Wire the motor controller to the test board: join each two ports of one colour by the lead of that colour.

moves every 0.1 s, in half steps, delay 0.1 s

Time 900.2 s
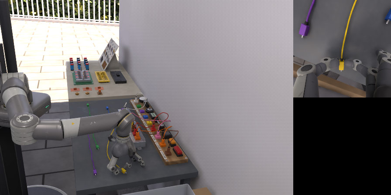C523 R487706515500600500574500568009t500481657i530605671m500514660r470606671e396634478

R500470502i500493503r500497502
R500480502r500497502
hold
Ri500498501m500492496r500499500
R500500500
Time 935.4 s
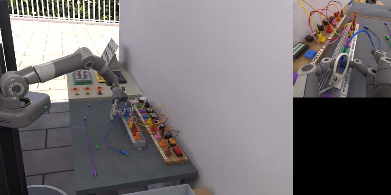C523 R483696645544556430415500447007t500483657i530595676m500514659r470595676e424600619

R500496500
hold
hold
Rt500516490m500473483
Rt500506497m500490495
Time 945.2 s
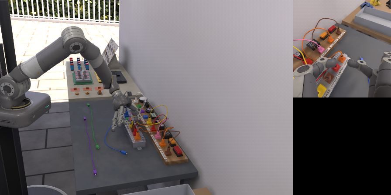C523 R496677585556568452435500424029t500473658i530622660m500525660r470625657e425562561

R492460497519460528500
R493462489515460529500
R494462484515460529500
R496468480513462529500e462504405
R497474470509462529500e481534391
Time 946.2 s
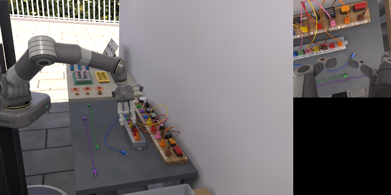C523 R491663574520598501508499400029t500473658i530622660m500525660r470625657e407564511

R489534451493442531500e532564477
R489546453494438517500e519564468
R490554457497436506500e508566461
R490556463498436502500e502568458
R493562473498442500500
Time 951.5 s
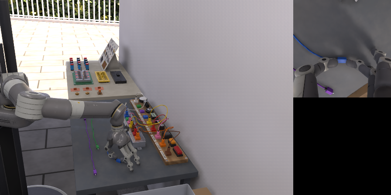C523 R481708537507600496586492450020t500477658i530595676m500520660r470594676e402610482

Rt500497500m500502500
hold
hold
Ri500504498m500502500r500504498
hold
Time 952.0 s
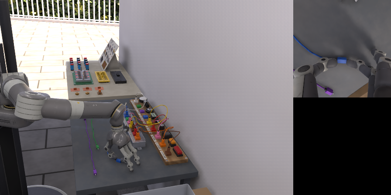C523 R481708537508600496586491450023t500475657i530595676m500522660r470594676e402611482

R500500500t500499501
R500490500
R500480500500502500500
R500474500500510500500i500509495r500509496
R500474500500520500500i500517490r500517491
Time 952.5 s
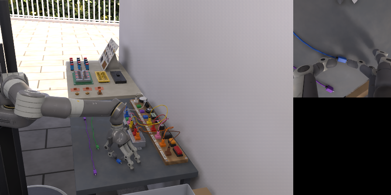C523 R481706537508600496585491449026t500474658i530599674m500523660r470598674e401609482

R500482502500534502500i500520488r500516490
R500490500500548502500t500501500i500516489r500515490e512472515
R500494500500556502500i500510492r500512491e512470517
R498494500500560500500i500506495
R500494500502562500500r500505496e510468517
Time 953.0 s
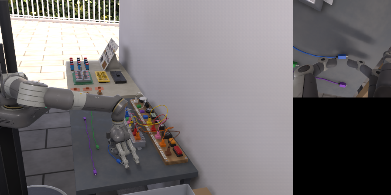C523 R481702537504600493557492418026t500474658i530622660m500523660r470621660e404600485

R500494498502564502500
R500494498502564502500e510470519
R498494500500564500500
R498494502500564500500e508472519
R500494500500562500500
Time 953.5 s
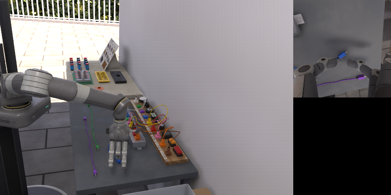C523 R481700537500600493497493400025t500475658i530624657m500523660r470624657e406591491

R500496500502562500500r500500499
R498496500502564500500
R498494500500564500500r500501499e504476518
R500494502500562500500
R500496502502562500500
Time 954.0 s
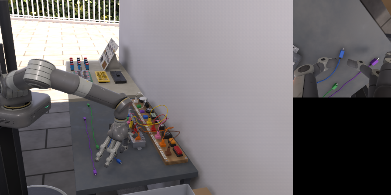C523 R481699537496600495439494421025t500475658i530624657m500523660r470625656e408583496

R500494500502564498500
R498494500500564498500
R498494502500562500500e502476518
R498494502500562500500
R500494500500562500500
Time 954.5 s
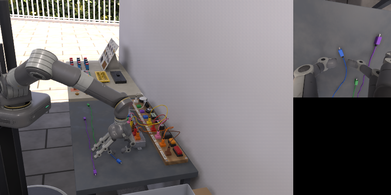C523 R480697538496600499404496471025t500475658i530624657m500523660r470625657e408575502

R498494500500562500500
R498496500500564498500
R498496502500564498500
R498494502500562500500e500480520
R498496502500562500500
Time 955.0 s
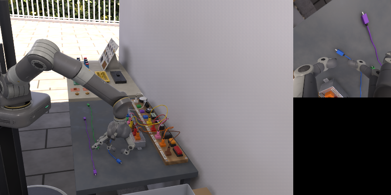C523 R480696538497600501406497533025t500475658i530624657m500523660r470625657e409568509

R496498500500564498500e498482518
R496498502500564498500e497490508
R496500504500562500500e499494506
R498504502498562500500e500498504
R498504502498564500500
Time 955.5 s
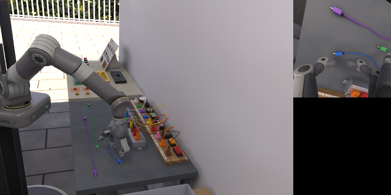C523 R479696538499600502443498582025t500475658i530624657m500523660r470625657e408564513

R498504502500564500500e503494508
R500504502498564500500e503498506
R500506500498564500500e502502504
R502506500498562500500e503498506
R500504500500560500500
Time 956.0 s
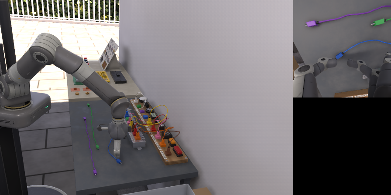C523 R479697539500600501502499600025t500475658i530624657m500523660r470625657e409563515

R500504500500556500500
R500506500498546500500
R500506500498536500500
R500506500500526500500
R500504498500516500500
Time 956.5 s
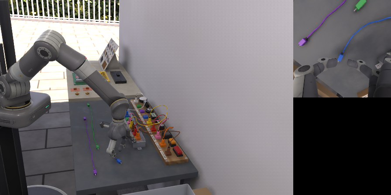C523 R479699539500600500546500589025t500475658i530624657m500523660r470625657e411561521

hold
hold
R500500500
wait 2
R500508500500506500500
R502516498500514500500t500502499i500499501m500497499r500497503
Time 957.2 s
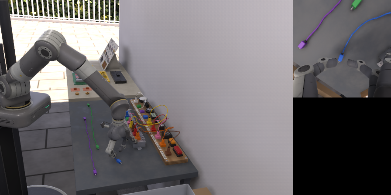C523 R479699539500600500550500587025t500475658i530624657m500523660r470625657e411561522

R504522498500524500500t500500501i500500499m500500501r500499500
R502524500500530500500t500502499i500499500m500497499r500498501
R500524500500530500500t500500501i500501498m500500501r500501499
R500524500500526498500i500505496r500505496
R500524500500514498500i500505496r500505496
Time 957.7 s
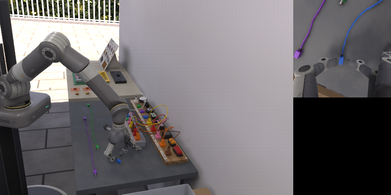C523 R480705538500600500568500573023t500476658i530620661m500522660r470620662e415563524

R500524498500504500500i500505496r500503497
R500522498i500503497
R500518500r500501499
Rr500503497e504508496
R500506502i500503497m500501500r500504496
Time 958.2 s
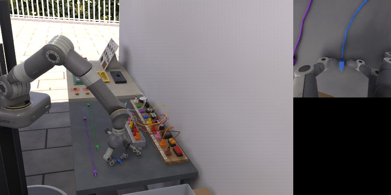C523 R480711538500600500573500568023t500475658i530623659m500522660r470622660e418566525

hold
hold
Rt500505500i500503497m500496500r500503497
hold
Rm500496500r500503497
Rm500496501
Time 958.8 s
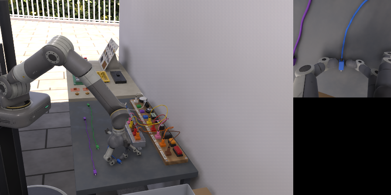C523 R480711538500600500573500568018t500478657i530622660m500520659r470622660e418566524

Rt500502501m500496501
Rt500503501m500496501
Rm500495500
R498506498t500500499i500503497m500499499r500503497
Rt500501499i500501499m500496498r500501499
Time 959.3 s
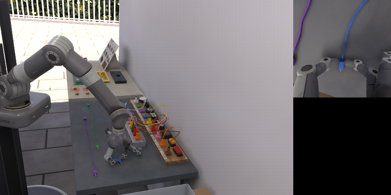C523 R480711538500600500573500568011t500481658i530621660m500515660r470621660e418566524

Rt500502498i500497503m500493496r500497503
Ri500493506r500493505
Rt500504499i500491507m500493497r500491507
Ri500491507r500492506
Ri500491507r500492506
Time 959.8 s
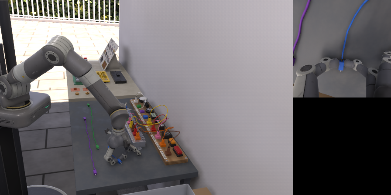C523 R480711538501600501573499568010t500481657i530619662m500514659r470618662e418566524

R496500498i500491507r500492506
R496494498
R496490498i500492505m500493497r500492506
R498486500
R500476500
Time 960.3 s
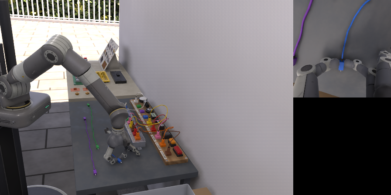C523 R480710538501600501573498568009t500481657i530611668m500514659r470612668e417565524

R500464500i500493504
R500464502i500492504
R500470500
R500480500i500494503
Ri500494503
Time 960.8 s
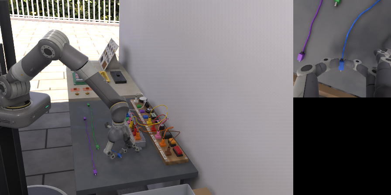C523 R480702538500600500573499568009t500481657i530601674m500514660r470608671e413560525

hold
hold
hold
hold
R500482502
R502462504500498500500
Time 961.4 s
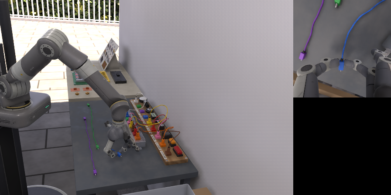C523 R480701538500600500573500568009t500481657i530595676m500514660r470608671e413560525

R501444510500488500500
R501434514500476500500
R504430516500462502500
R504430520500450504500e475484488
R506432521502442504500e480492482
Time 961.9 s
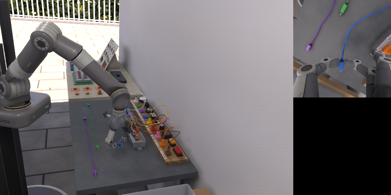C523 R480685541500600500559500581009t500481657i530595676m500514660r470608671e406553526

R506436523503438506500e486500477
R505442526503438508500e495512474
R505446528501438510500e504518476
R507448527499436512500e514524479
R507448529499436512500e522528482
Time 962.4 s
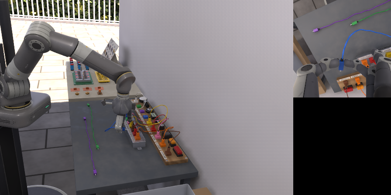C523 R482667548494600500504500600009t500481657i530595676m500514660r470608671e402553520

R507450533497438512500e525528491
R507452533495438513500e530530499
R508452537495436513500e533526507
R510452535493436511500e534522515
R509452533491438509500e530516523
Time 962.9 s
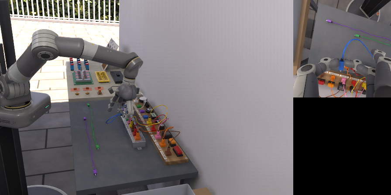C523 R484652557486599491445500583009t500481657i530595676m500514660r470608671e409560518

R509452533489438509500e525508530
R512450535489436507500e521500532
R514448537488436505500e517498532
R516444539486438505500e516496537
R518442542484440504500e516494541
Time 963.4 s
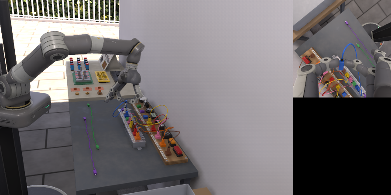C523 R487638566490596473406500535009t500481657i530595676m500514660r470608671e415562525

R523440550484440502500e516496543
R526440556484438500500e516500541
R532444557481438496500e518506536
R536450559481438494500e521512530
R542456562483438492500e526522521
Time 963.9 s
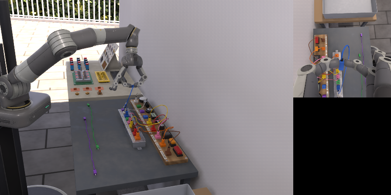C523 R494621580510590458403500475009t500481657i530595676m500514660r470608671e420562536

R546462562485438491500e531534513
R551472563487438489500e535548505
R555480563489438487500e540564498
R555494565490438485500e545584489
R553510565492438483500e549602485
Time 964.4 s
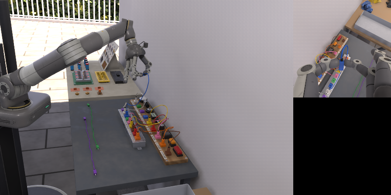C523 R509611598542582462435499424009t500481657i530595676m500514660r470608671e429573541

R543534564494438482500e544618474
R532552559496438480500e535628464
R523562554500438480500e517618448
R515570553502438480500e504614443
R507578554504444480500e499624452
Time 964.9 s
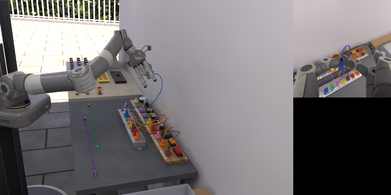C523 R520621616569572492489499401009t500481657i530595676m500514660r470608671e439603534

R504588558504454480500
R500600560504482480500e500604500
R494610561506512481500e510580541
R492616565505534487500e521556584
R492616563501544494500e521548612
